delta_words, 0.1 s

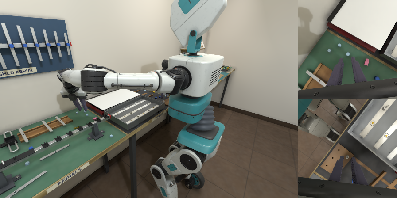R 135 448 1003, 0 100 0, -99 0 17, 24. L -401 434 759, -1 93 38, 100 1 1, 26. Base. Camera 1306, 1 42 91, 100 -3 0

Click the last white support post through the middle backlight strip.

R down 9 tipaway 0 L right 0 B500500500
